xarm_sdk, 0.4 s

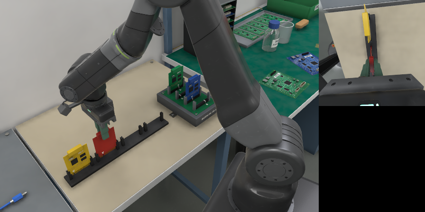R 525 76 109, 0 0 -100, 97 -25 0, 11. Camera 13 491 733, 45 -62 -64, -83 -55 -5
arm.set_servo_cartesian([525.5, 76.0, 109.1, -180.0, 0.2, 75.3])
arm.set_gripper_position(83)

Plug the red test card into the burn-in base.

arm.set_servo_cartesian([524.7, 73.4, 148.0, -180.0, 0.2, 76.3])
arm.set_gripper_position(0)
